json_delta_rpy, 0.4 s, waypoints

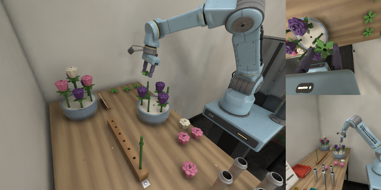R 509 -292 206, 22 -1 -97, -6 -100 0, 51. Base. Camera 870 260 482, -45 -71 -54, -85 52 3

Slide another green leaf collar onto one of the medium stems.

{"arm": {"position": {"x": 10.7, "y": 40.4, "z": 2.0}, "rotation": {"roll": 0.1, "pitch": -0.2, "yaw": -6.9}, "grip": 0.65}, "base": {"forward": 0.0, "left": 0.5, "turn_left": 0.0}}
